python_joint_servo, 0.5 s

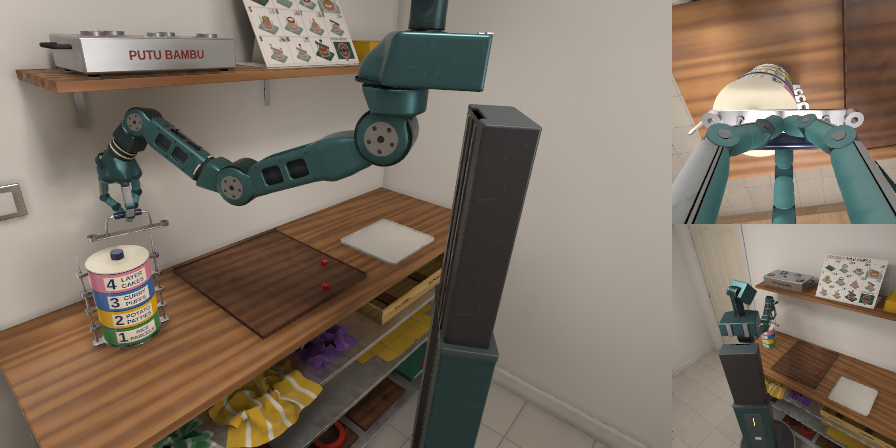R joints 9 60 61 14 -80 155, 714 -78 329, 7 -7 -99, -95 -30 -5, 10, tips 0 -8 152, 7 4 153, -21 12 153. Torso joints 805. Base. Camera 51 786 760, 14 -90 -42, -99 -17 4
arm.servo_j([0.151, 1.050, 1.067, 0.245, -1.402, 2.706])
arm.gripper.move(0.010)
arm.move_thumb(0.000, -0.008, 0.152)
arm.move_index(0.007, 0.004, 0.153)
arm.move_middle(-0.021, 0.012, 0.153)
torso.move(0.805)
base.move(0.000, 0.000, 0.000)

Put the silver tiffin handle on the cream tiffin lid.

arm.servo_j([0.040, 1.031, 1.149, 0.171, -1.442, 2.812])
arm.gripper.move(0.000)
arm.move_thumb(0.000, -0.005, 0.150)
arm.move_index(0.001, 0.001, 0.150)
arm.move_middle(-0.015, 0.008, 0.150)
